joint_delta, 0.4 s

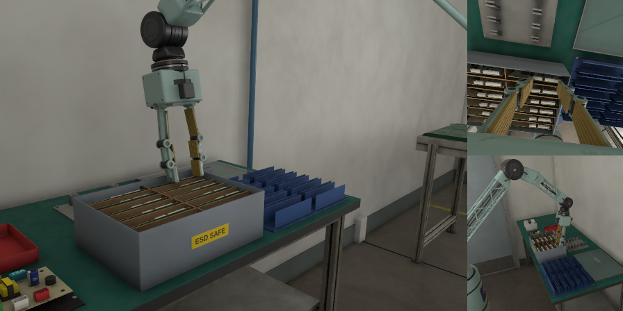R joints -10 43 89 2 60 7, 798 144 877, -22 0 -98, 2 -100 0, 66. Torso joints 24. Base. Camera 23 759 1160, 68 -69 -24, -71 -71 2

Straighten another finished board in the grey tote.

R501504498500503499515 B500500500
